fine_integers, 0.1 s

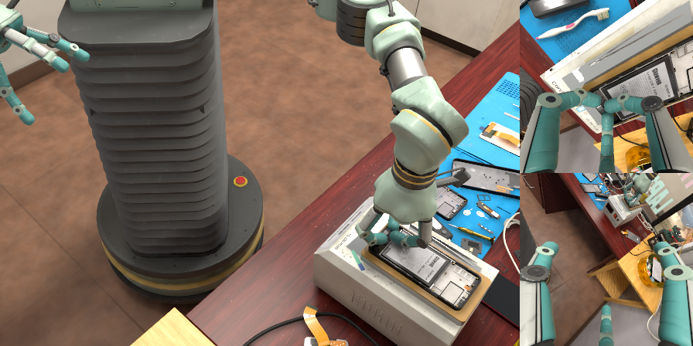R 418 -78 312, 28 73 -62, 96 -27 11, 142, tips 0 -82 147, 71 41 147, -71 41 147. L 624 451 141, -1 -2 -100, 70 71 -2, 12, tips 0 6 130, 17 -8 132, -17 -7 132. Camera 1109 226 822, -68 2 -73, 3 100 0
41790,-7847,31227,-19443,-15456,-10367,14210,0,-8181,14669,7074,4071,14674,-7073,4071,14675,62392,45130,14139,-11907,-29054,299,1214,0,574,13047,1665,-753,13226,-1658,-746,13234

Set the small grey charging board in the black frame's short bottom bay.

41785,-7850,31226,-19450,-15455,-10367,14210,0,-8180,14669,7073,4070,14675,-7073,4070,14675,62618,45232,14173,-11909,-29050,298,0,0,563,13041,1176,-709,13018,-1164,-704,13022
